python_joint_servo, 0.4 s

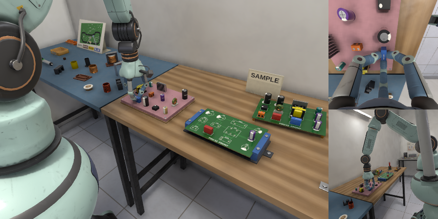R joints -31 37 115 -11 21 -120, 353 235 42, 0 0 -100, -95 31 0, 12, tips 0 -13 148, 12 8 147, -11 8 147. Torso joints 275. Base. Camera -7 -439 467, 49 67 -55, 78 -62 -6
arm.servo_j([-0.548, 0.654, 2.007, -0.194, 0.371, -2.096])
arm.gripper.move(0.012)
arm.move_thumb(0.000, -0.013, 0.148)
arm.move_index(0.012, 0.008, 0.147)
arm.move_middle(-0.011, 0.008, 0.147)
torso.move(0.275)
base.move(0.000, 0.000, 0.000)

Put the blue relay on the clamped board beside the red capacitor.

arm.servo_j([-0.549, 0.652, 2.008, -0.192, 0.375, -2.097])
arm.gripper.move(0.000)
arm.move_thumb(0.000, -0.003, 0.146)
arm.move_index(0.007, 0.004, 0.145)
arm.move_middle(-0.007, 0.004, 0.146)
